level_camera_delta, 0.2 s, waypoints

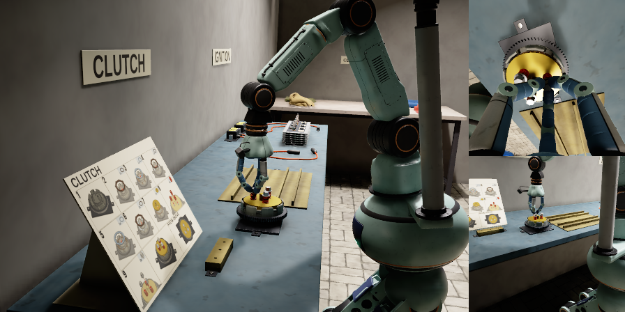R 66 382 1208, 0 100 0, -51 0 86, 8, tips 0 -12 146, 12 4 146, -8 8 146. Base. Camera 476, 1 24 97, 100 -3 0

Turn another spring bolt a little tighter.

R499501499500521499531t502531478i458490463m530466463 B500500500
